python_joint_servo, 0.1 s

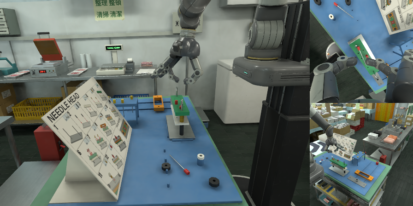R joints -78 12 -64 134 -148 -40 -139, 439 120 250, 13 5 -99, 83 -55 8, 20, tips 0 -23 158, 30 121 160, 0 21 160, -30 119 162. Torso joints 884. Base. Camera 541 902 458, 1 -94 -35, -100 0 -3
arm.servo_j([-1.357, 0.216, -1.122, 2.344, -2.587, -0.695, -2.422])
arm.gripper.move(0.020)
arm.move_thumb(0.000, -0.023, 0.158)
arm.move_index(0.030, 0.121, 0.160)
arm.move_middle(0.000, 0.021, 0.160)
arm.move_ring(-0.030, 0.119, 0.162)
torso.move(0.884)
base.move(0.000, 0.000, 0.000)

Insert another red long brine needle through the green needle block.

arm.servo_j([-1.269, 0.257, -1.021, 2.309, -2.586, -0.736, -2.639])
arm.move_index(0.030, 0.125, 0.156)
arm.move_ring(-0.030, 0.124, 0.157)
